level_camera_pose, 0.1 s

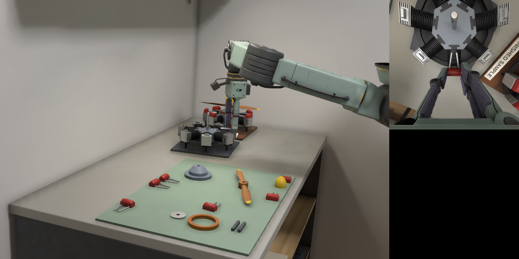R 149 355 1565, 0 100 0, -17 0 98, 29. Base. Camera 442, 1 24 97, 100 -5 0
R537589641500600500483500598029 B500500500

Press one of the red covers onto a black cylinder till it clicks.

R537589641500600500483500598017
